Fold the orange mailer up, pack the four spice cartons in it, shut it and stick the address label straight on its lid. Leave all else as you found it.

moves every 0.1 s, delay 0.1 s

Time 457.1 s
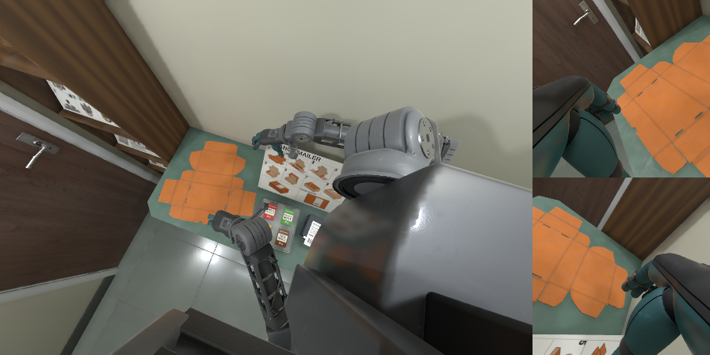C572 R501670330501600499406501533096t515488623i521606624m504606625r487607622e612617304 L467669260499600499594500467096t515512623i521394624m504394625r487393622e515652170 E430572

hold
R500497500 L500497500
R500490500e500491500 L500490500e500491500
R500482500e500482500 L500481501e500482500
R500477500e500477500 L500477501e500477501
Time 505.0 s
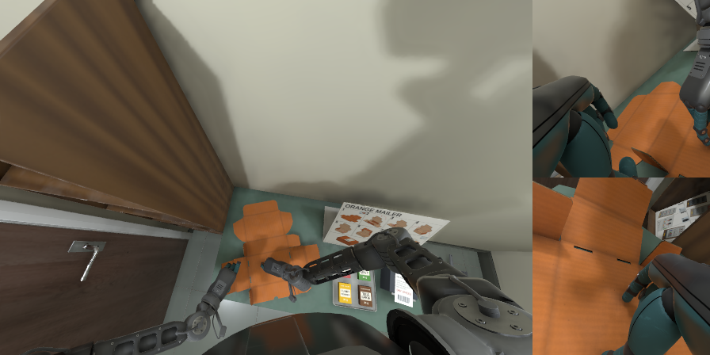C570 R511745225501600502404500529042t513510624i515591626m506543573r490541564e598639247 L471709223514595528457531415025t518480607i516426608m506456575r490460566e384614182 E488569

Lt499500500
hold
hold
L503501499
hold
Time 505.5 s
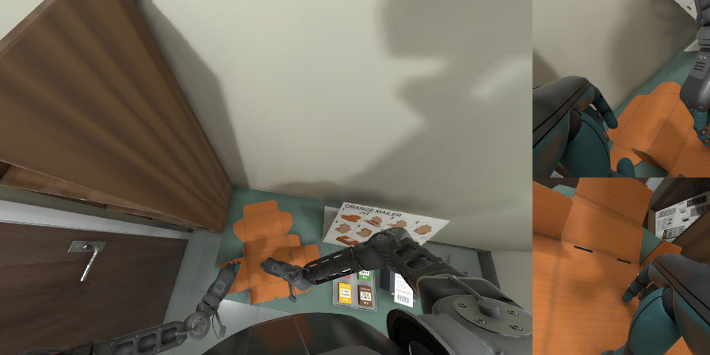C570 R511745225501600502404501529042t514511624i515591626m506543573r490541564e598639247 L471709223514595528457531416025t517480606i516426608m506456575r490460566e384614182 E488569

hold
hold
R514489501t502505498i501489500m500500499e513492506 L506502497496507504500t499508507i499489510
R521468502t503522494i502472498m500500497r500500498e527483512 L512504496493513507500t499513514i499484517
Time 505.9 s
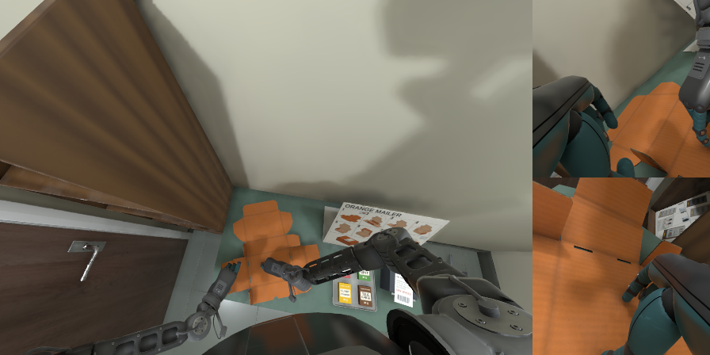C570 R512745225502600502404501529043t514509624i515591625m506543573r490541564e598639247 L471710223514595527456530416025t516481607i516425609m506456575r490460566e384614182 E488569

R524456501501502502500t505540487i504457491r500500497e537478507 L516504497492515508500t499517516
R529462496501505503500t504535487i504464489m500500497e540478496 L514505496492515509500t502511510i500494506
R539480488502509506500t498477499i498522494m500500504r500499504e540482481 L515505495492516509500t500506504i500497502
R548498484503512507500t498476494i498526488e537486470 L517506497492516508500
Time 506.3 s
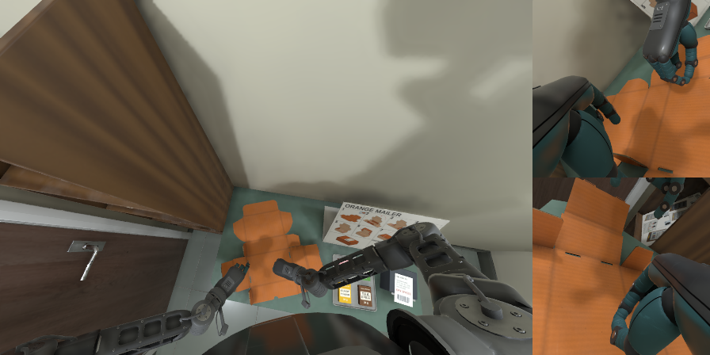C570 R523729224499600504406498534000t518543614i518552619m506543569r490541562e612631250 L477712221506599513435514425052t517499624i515408625m506456575r490460566e384615187 E488569

R549507481503513507500t499482491i499519489r500500503e529489470 L520507499493513507500i500499500e511512531
R531505488502508505500t499497491i500501492 L515505499t499500500e509509521
Rt500500496 Le504504508
Rt500500499
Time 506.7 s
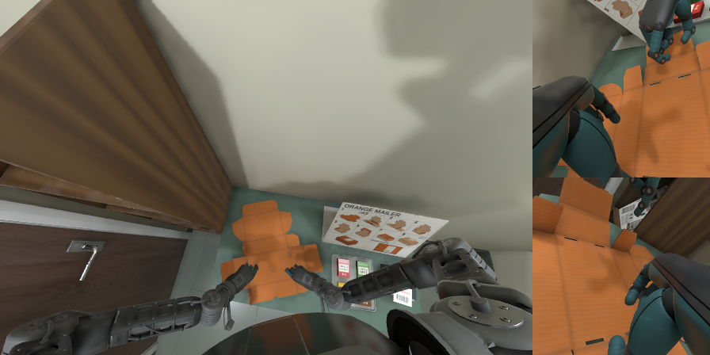C570 R539731219491599508412489547024t516520607i516575608m506543574r490540566e624626239 L484714220500600505424503435053t515499625i515407625m506456575r490460566e387619197 E488569

hold
R501500500
R504501498500501501500 L503501500500501501500
R514503494501504502500 L508504501498503502500
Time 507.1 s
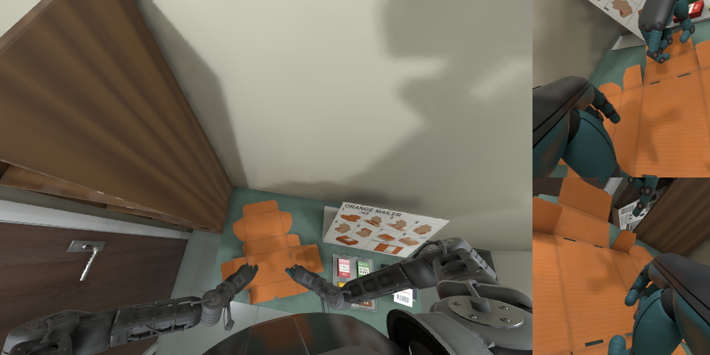C570 R539731219491599508412488547024t516520606i516574608m506543574r490540566e624626239 L484714220500600505424503435053t515499625i515407625m506456575r490460566e387619197 E488569

R529506489501507504500 L520508503497503502500
R542508484502511506500 L535513506499502501500
R542510484502511506500 L544518507e536530517
R525511490501506504500 L540522506e536527515
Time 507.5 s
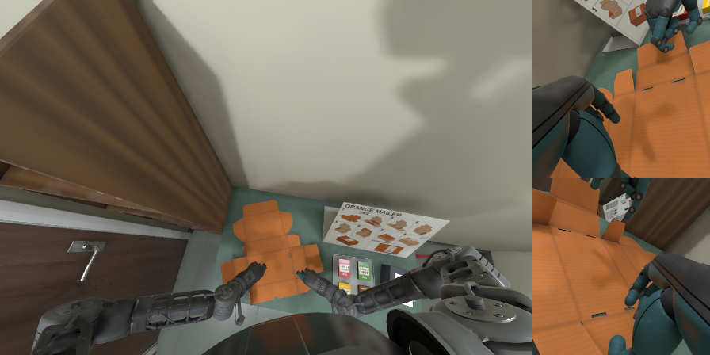C570 R552733214485598511420481557024t516520606i516574608m506543574r490540566e628624235 L494718222498600503422500437053t515499625i515407625m506456575r490460566e394626203 E488569

R507512499 L529526506
R500513501 L517531504
R501513499 L510535501
R502513500 L504537500
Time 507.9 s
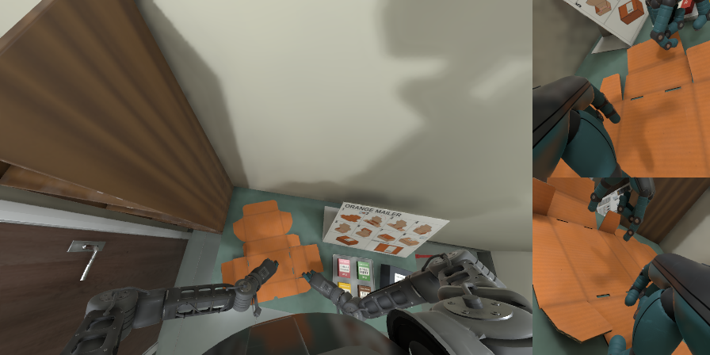C570 R556738213483598512422479559024t516520606i516574608m506543574r490540566e626626232 L505731224498600503422500437053t515499625i515407625m506456575r490460566e408636207 E488569

R501510500 L501534501e518510496
L500526500e513507498
R500502500 L501518500
R500501500 L500515499
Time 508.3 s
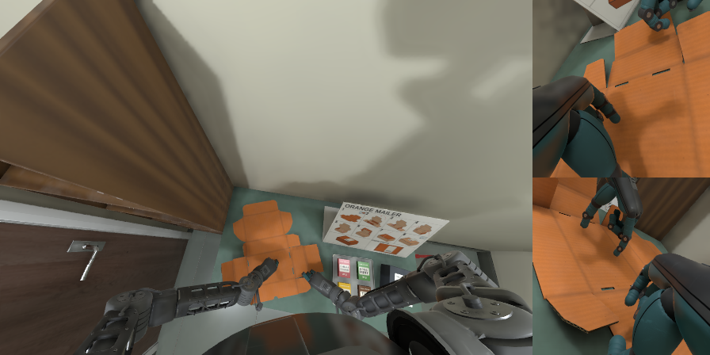C570 R556741213483598512422479559024t516520606i516574608m506543574r490540566e624628231 L506744224498600503422500437053t515499625i515407625m506456575r490460566e415640205 E488569

L500512500
L497510500
Lt502497500
Li501498500
Lt503496500
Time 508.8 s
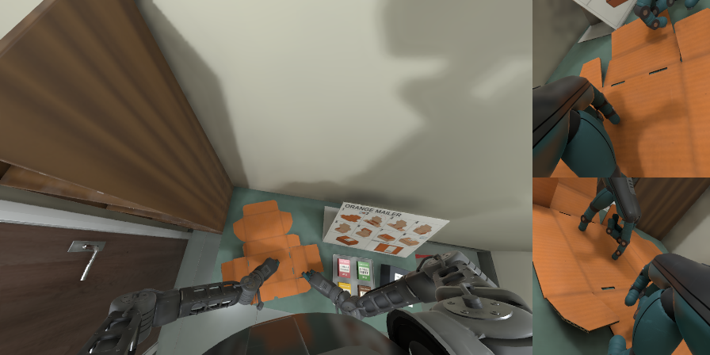C570 R556742213483598512422479559024t516520606i516574608m506543574r490540566e624629231 L507745224499600503422501438056t513502624i514408625m506456575r490460566e417641204 E488569

R501503500 L496510500t503495501i501498500
R500513500 Lt503495501
R496517498 Li501498500
R486510496e486511498 Lt503494501
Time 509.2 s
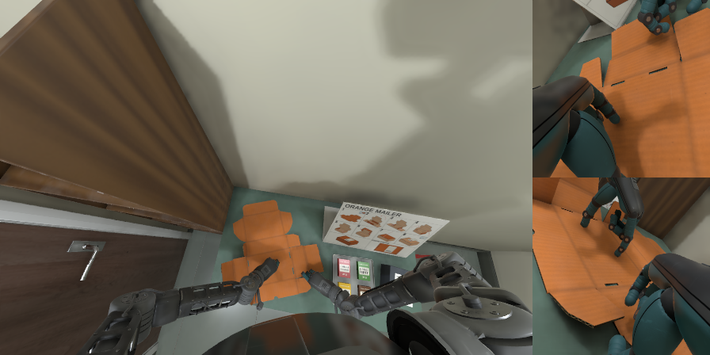C570 R556745213483598512422479559024t516520606i516574608m506543574r490540566e623630231 L507745224499600503422501438055t514502624i515408625m506456575r490460566e417641204 E488569

R480496496501501501500e492506500 Lt504494501
R479481497503500504500 Lt504493501
R480474495505500506500
R476477494505500506500
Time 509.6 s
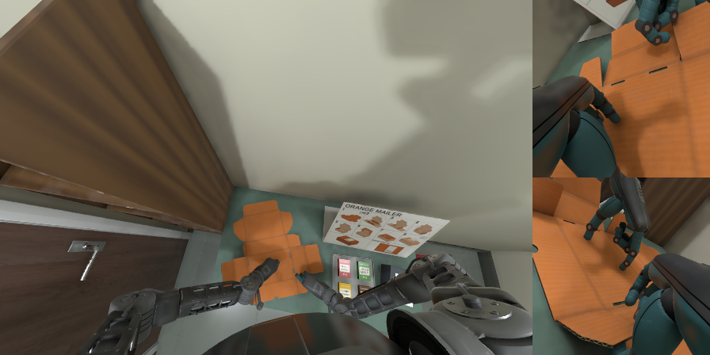C570 R548742211479597515423474558024t516520606i516574608m506543574r490540566e619633230 L507745224498600503422500438055t514502624i515407625m506456575r490460566e417641204 E488569

R469487493505500506500 Lt504492502
R466499493505500507500
R468511493505500507500t501500500 Lt505491502
R474522495504500505500 Li501497500
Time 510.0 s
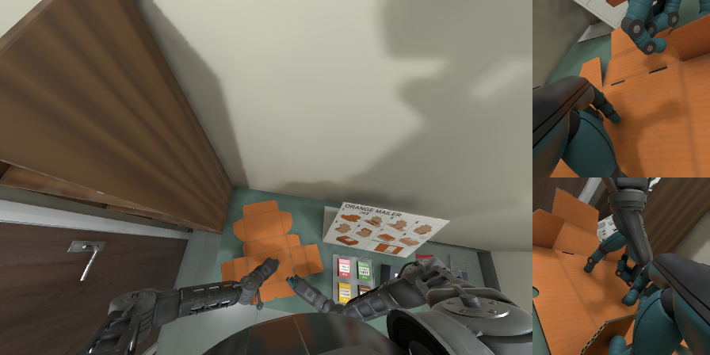C570 R534738208470593522426463556024t516520606i516574608m506543574r490540566e615636227 L507745224498600503422500438055t514502624i515407625m506456575r490460566e417641204 E488569

R483524497503500503500 Lt505491501
R492514498 Lt505491501
R501497499 Lt502495501i500502501
R505479502499501499500t503500500 Lt501492501i500508501m500500498r500500498
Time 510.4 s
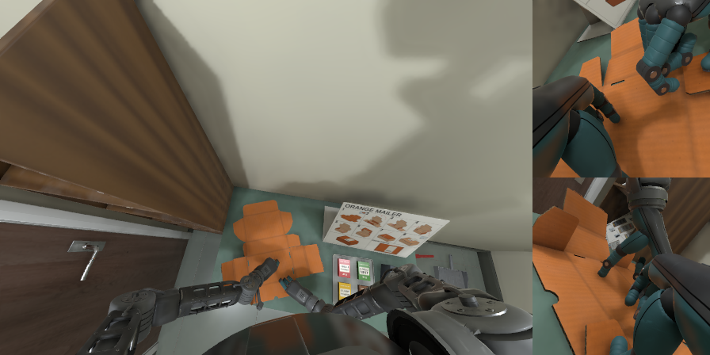C570 R528744207467591525427458555024t515520606i516574608m506543574r490540566e604642222 L507745224498600502422500438055t514501625i515407625m506456575r490460566e417641205 E488569

R511462503498501497500e533481515 Lt501487501i501514501m500500497r500500497
R518457504496500495500e540474518 Lt502479501i502520500m500500497r500500497
R525462505495499494500t499500500e540471516 Lt502475500i502524499m500500497r500500497
R534471507495500494500t499500500e537469514 Lt502476501i502522500m500500497r500500497
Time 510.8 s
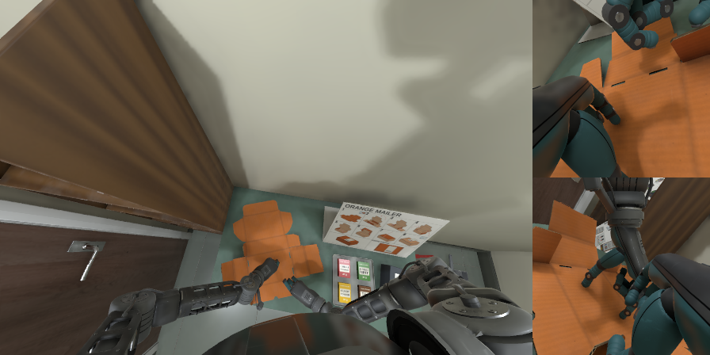C570 R533730208472594521426465557024t517520606i516574608m506543574r490540566e616635227 L507745224499600503422501438054t514502625i515410626m506456571r490460563e417641204 E488569

R534481506496500495500 Lt502480500i501515500m500500497r500500497
R520491504498500497500 Lt502488500i501504500m500500497r500499497
Lt502493500i501500500m500500497r500499497
Lt502496500i501497500m500500497r500499497
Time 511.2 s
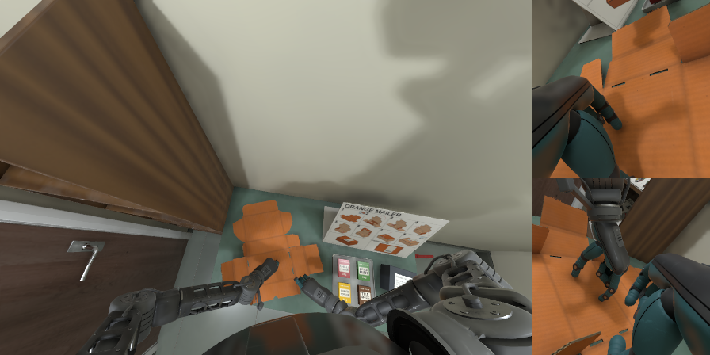C570 R544723211478596517423473558024t516520606i516574608m506543574r490540566e628625232 L507745224499600503422501438045t513496625i514417626m506456567r490459559e417641204 E488569

Lt502498500i501497500r500499498
Lt502500500i501495500r500499500
R501502506 Lt502501500i501494500m500500502r500500502
R502506523499500499500 Li500493500m500500503r500501504
R504510540 Lt501502500m500500504r500501504
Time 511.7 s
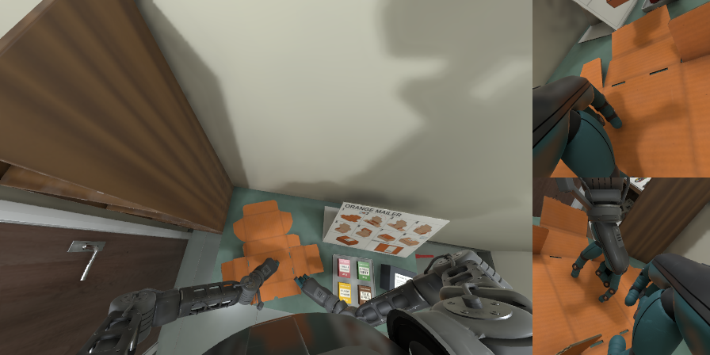C570 R544724211478596517424473558024t516520606i516574608m506543574r490540566e628625232 L507745224499600503422501438045t514495624i515416625m506456566r490458558e417641204 E488569

R505511546499500499500 Lm500500503r500501503
R505511545499500498500 Li500493500m500500503r500501502
R504510545499500498500 Lt502503500r500500502
R505511545498500498500e499494518 Li500492500m500500502
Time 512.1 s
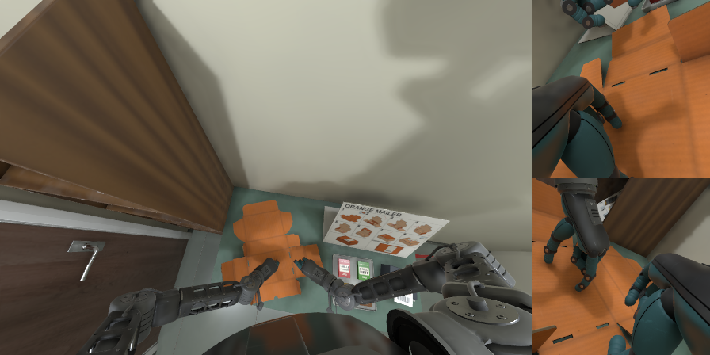C570 R545728229480597515423475559024t516520606i516574608m506543574r490540566e629622238 L507745224499600503422501438045t513496624i515416625m506456570r490459562e417641204 E488569

R505511545e497495519 Lr500500501
R504512544499500499500
R504516542499500498500 Lr500500501
R503523534
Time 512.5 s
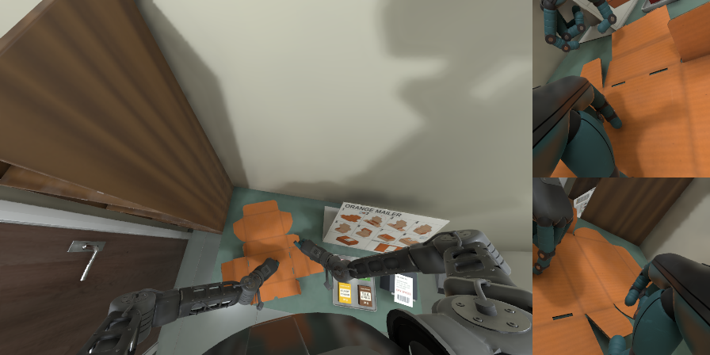C570 R547733248482597513423478559024t516520606i516574608m506543574r490540566e628620245 L507745224499600503422501438045t513496624i515416626m506456572r490459564e417641204 E488569

R501534519 Lm500500501
R496534505
R486519498
R480499496501500501500
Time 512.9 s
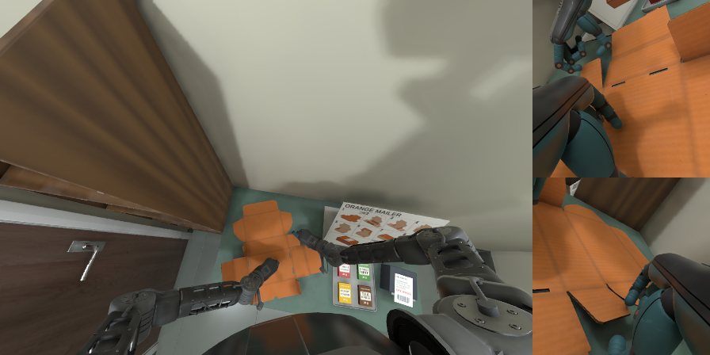C570 R547745258483598513422479559024t516520606i516574608m506543574r490540566e620626247 L507745224499600503422501438045t513496624i515416626m506456573r490459564e417641204 E488569

R479482495503500504500e501499501
R479474495505500506500e504497501
R475477495505500506500e499501499
R470487493505500506500e490509497
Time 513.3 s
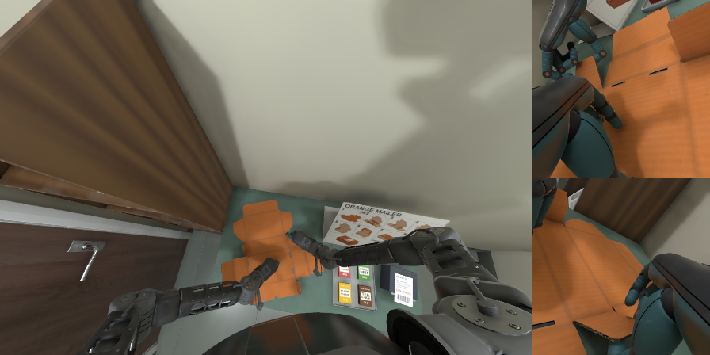C570 R538740256478596517423473558024t516520606i516574608m506543574r490540566e619627247 L507745224499600503422501438045t513496624i515416626m506456573r490459564e417641204 E488569

R466499493505500507500
R468511493505500507500
R474523494504500505500
R482525495502500503500
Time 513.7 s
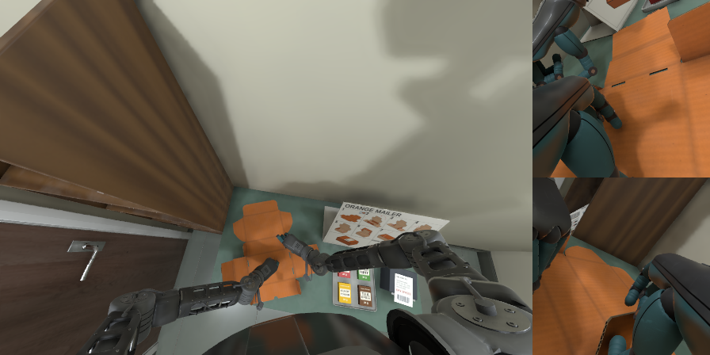C570 R524739254469592524427461556024t516520606i516574608m506543574r490540566e612633245 L507745224499600503422501438045t513496624i515416626m506456573r490459564e417641204 E488569

R491515498
R500497500
R505478502500500499500t502499500
R511462502498500498500
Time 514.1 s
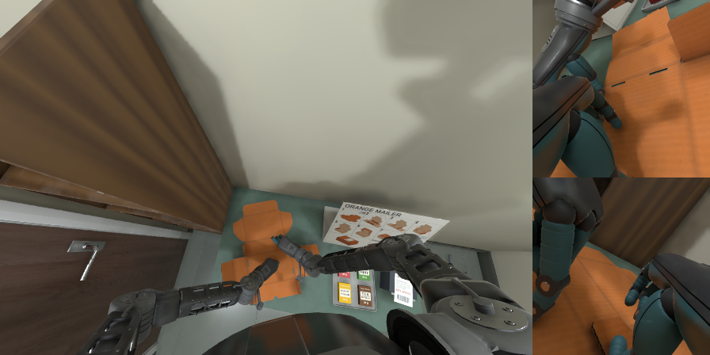C570 R519744253467591525427459555024t516520606i516574608m506543574r490540566e605638243 L507745224499600503422501438045t513496624i515416626m506456573r490459564e417641204 E488569

R518457504496500495500t501500500e539471510
R524462506495500493500e537468510
R533471507495500493500e535467507
R534481506496500495500t499500500e528472504
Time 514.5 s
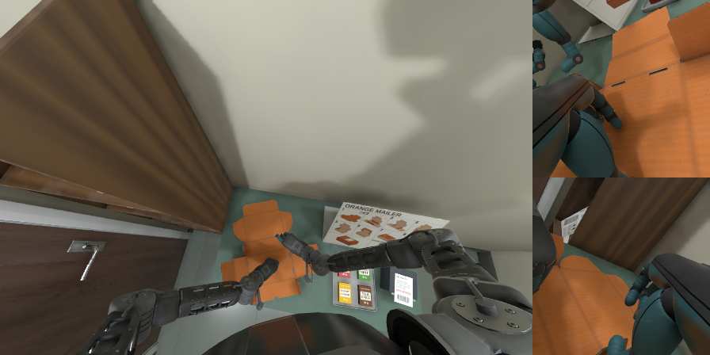C570 R526728254474594520425467557024t517520606i516574608m506543574r490540566e620627246 L507745224499600503422501438045t514495624i515416626m506456573r490459564e417641204 E488569

R520491503
R505498501
hold
hold
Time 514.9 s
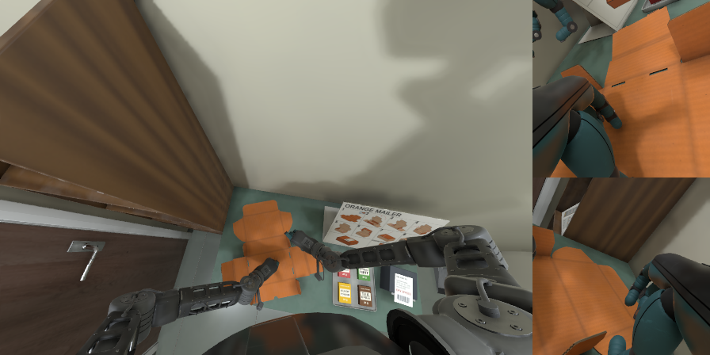C570 R535723256478596517424472558024t516520606i516574608m506543574r490540566e627619247 L507745224499600503422501438045t513496624i515416626m506456573r490459564e417641204 E488569

hold
R518506496499501499500
R536511493499502499500
R545514491499503499500
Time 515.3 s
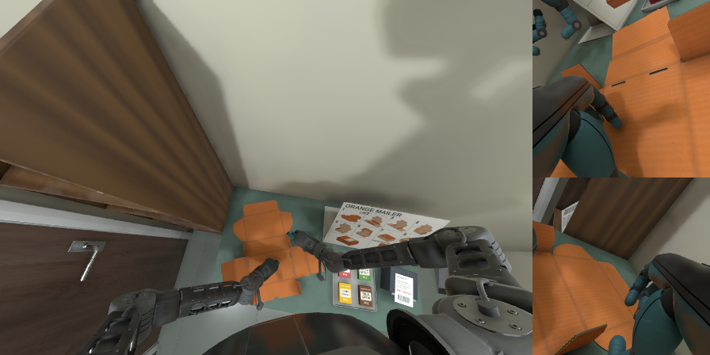C570 R540725255479596517424473559024t516520606i516574608m506543574r490540566e628619247 L507745224499600503422501438045t514495624i515416626m506456573r490459564e417641204 E488569

R543514492499503499500
R543513492499502499500
R542514492499502499500e506494497
R538521494499502499500e499501499
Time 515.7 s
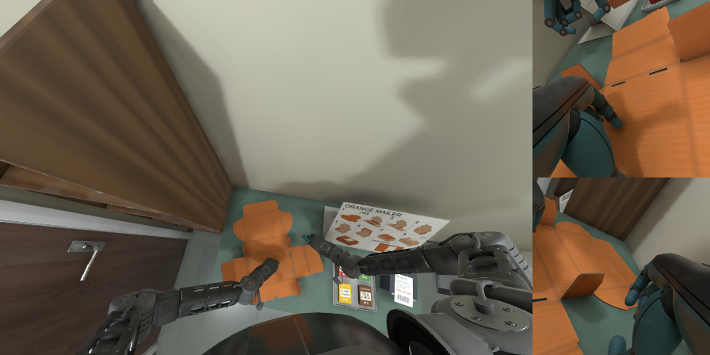C570 R559730252480597516426475562024t516520606i516574608m506543574r490540566e633615243 L507745224499600503422501438045t513495624i515416626m506456573r490459564e417641204 E488569

R530529496499502499500
R518537497499501498500
R507539499
R496524499501500501500
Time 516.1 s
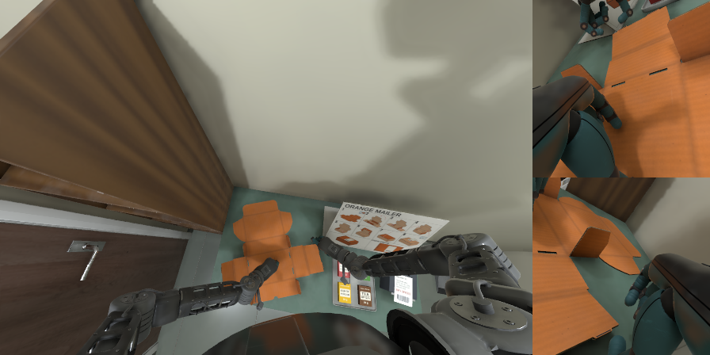C570 R569744250482597515427476564024t516520606i516574608m506543574r490540566e630619242 L507745224499600503422501438045t513496624i515416626m506456573r490459564e417641204 E488569

R491506498504500504500
R491494497505501505500
R491490497505501506500
R492488498505500505500
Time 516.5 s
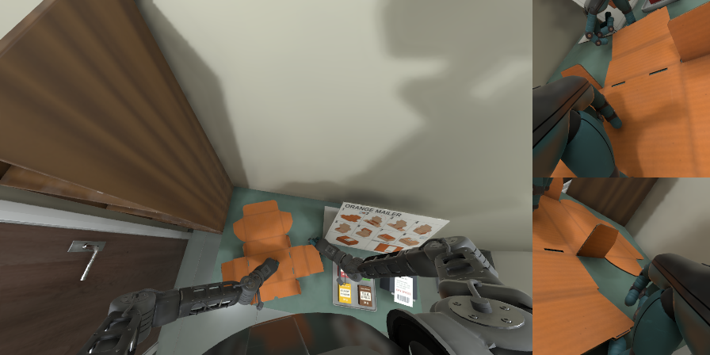C570 R565746249476595520429469563024t516520606i516574608m506543574r490540566e625625241 L507745224499600503422501438045t513495624i515416626m506456573r490459564e417641204 E488569

R491486498504500503500
R488479497501500500500
R483472495498500499500
R480469491
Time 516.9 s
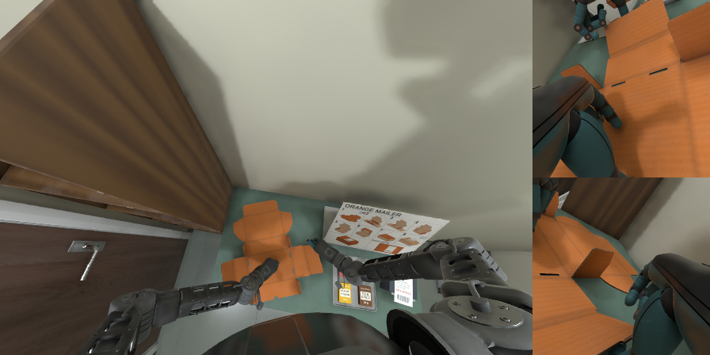C570 R561738248474593524430465562024t516520606i516574608m506543574r490540566e627623240 L507745224499600503422501438045t513496624i515416626m506456573r490459564e417641204 E488569

R479471486t501500500
R478475482
R476479480e501500498
R474483480
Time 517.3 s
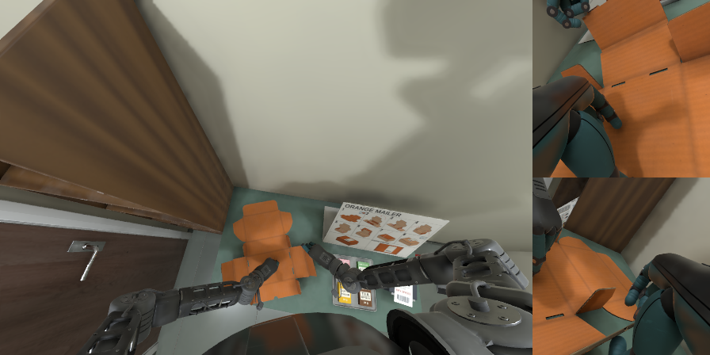C570 R551727242474594522430466562024t516520606i516574608m506543574r490540566e632618239 L507745224499600503422501438045t513496624i515416626m506456573r490459564e417641204 E488569

R471486482
R467492485501500501500t502501500
R466496490502500502500
R478498495502500502500
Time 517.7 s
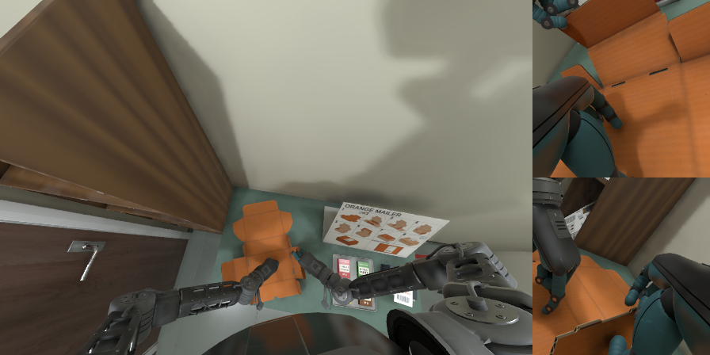C570 R538722235473593523430464562023t516520606i516574608m506543574r490540566e629622237 L507745224499600503422501438045t513496624i515416626m506456573r490459564e417641204 E488569

R495498499
R511489503499500499500t502500501
R520478505498500498500i500499500
R525473506497500497500t501500501
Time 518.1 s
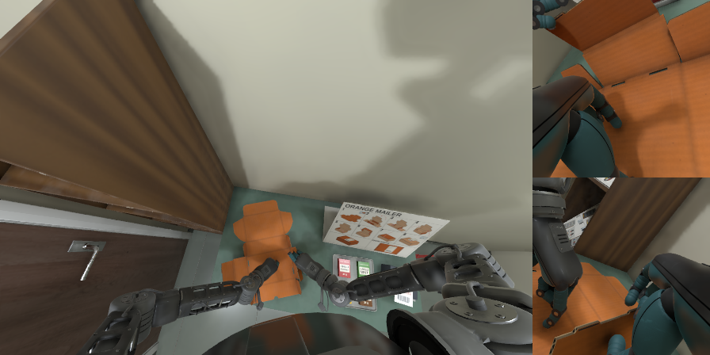C570 R538718235473593523430464561024t517520606i516574608m506543574r490540566e629622237 L507745224499600503422501438045t513495624i515415626m506456573r490459564e417641204 E488569

R523474505497500497500
R514483504498500498500t499500500
hold
hold
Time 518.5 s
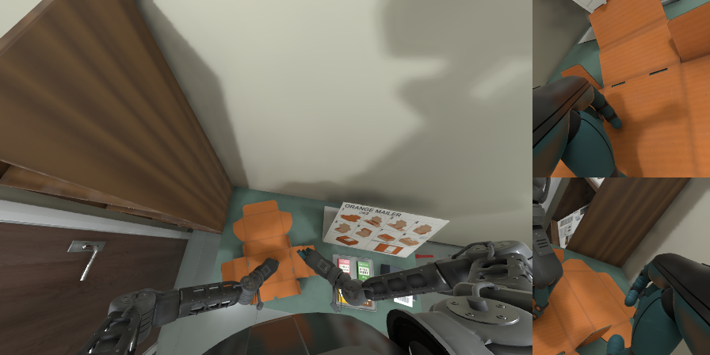C570 R545709237477595520428469563023t517520607i516574608m506543574r490540566e638611238 L507745224499600503422501438045t513496624i515416626m506456573r490459564e417641204 E488569

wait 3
Rt500499501i500501502
Rt500495508i498508510
Rt501485515i498519516
Rt500475515i499525513
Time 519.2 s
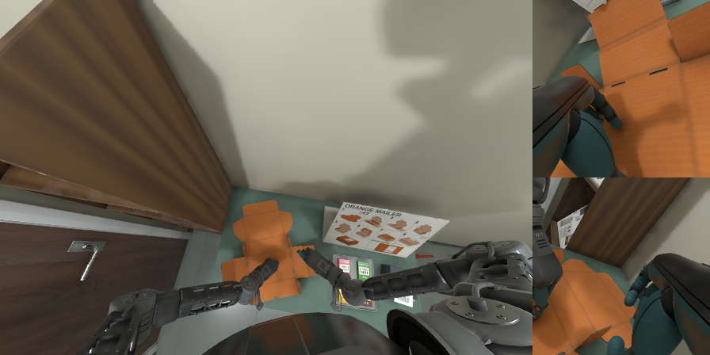C570 R545709237477595520428469563027t517518610i516577612m506543574r490540566e638611238 L507745224499600503422501438045t513496624i515416626m506456573r490459564e417641204 E488569

Rt499476507i501518505
Ri501510499
Rt498493499
Ri500503499
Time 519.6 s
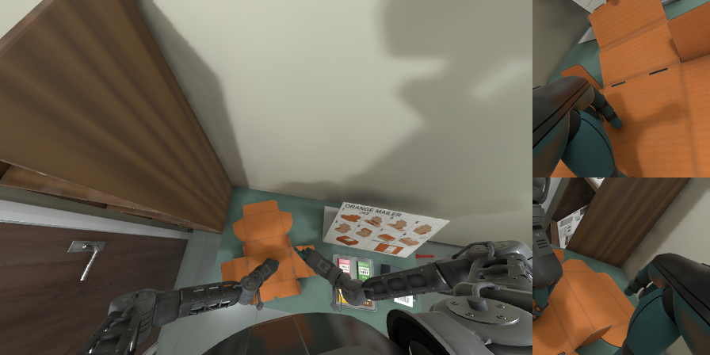C570 R545709237477595520428469563067t517491624i515603624m506543574r490540566e638611238 L507745224499600503422501438045t513496624i515416626m506456573r490459564e417641204 E488569

Rt499498500
hold
hold
hold
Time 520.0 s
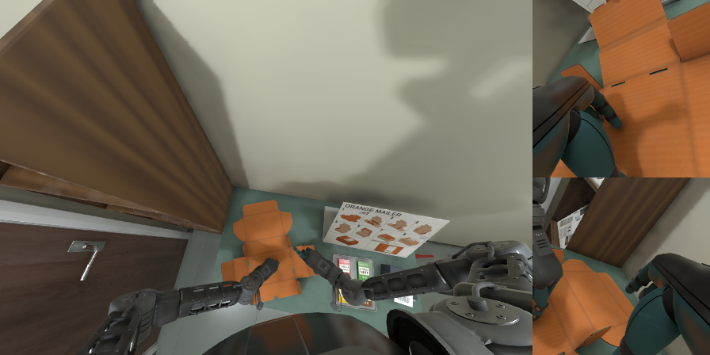C570 R545709237477595520428469563072t515488623i515606623m506543574r490540566e638611238 L507745224499600503422501438045t513496624i515416626m506456573r490459564e417641204 E488569

R500502490501496498500t500512502i500483502e498502502
R499503480501492495500t500514502i500482502
R498503476501491495500t500513501i500485501
R498503476501491495500i500489500
